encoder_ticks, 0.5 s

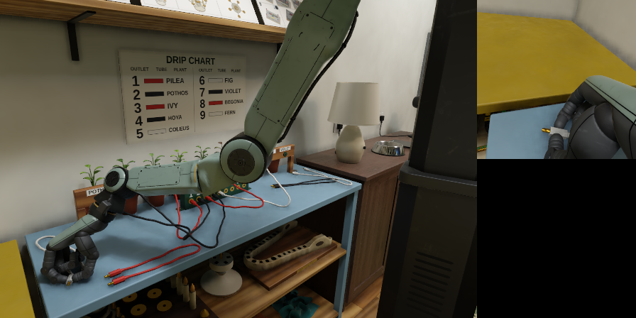R joints -20 19 60 37 -58 -27, 557 323 778, -31 27 -91, 75 66 -7, 0, tips 22 41 128, 25 67 129, 8 53 79, -13 50 71. Torso joints 744. Base. Camera -109 573 1263, 56 -78 -28, -81 -59 1
1824,2267,2731,2464,1388,1744,0,22,41,128,25,67,129,8,53,79,-13,50,71,744,0,0,2048

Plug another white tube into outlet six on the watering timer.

1823,2231,2882,2411,1324,1882,0,24,53,123,26,58,125,8,54,75,-13,51,67,744,0,0,2048
